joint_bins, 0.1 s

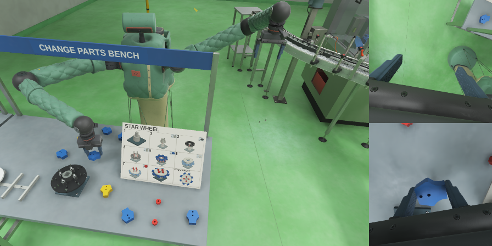R joints 97 42 -100 105 -87 84 -128, 764 -150 69, -1 0 -100, -19 98 0, 57. L joints 35 119 -11 98 119 -112 2, 418 738 514, 0 0 -100, 0 -100 0, 110. Torso joints 582. Base. Camera 1503 353 970, -75 -2 -66, -5 100 3

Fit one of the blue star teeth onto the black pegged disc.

129 124 130 119 130 130 119 110 129 128 127 129 128 128 128 255 129 128 128 128
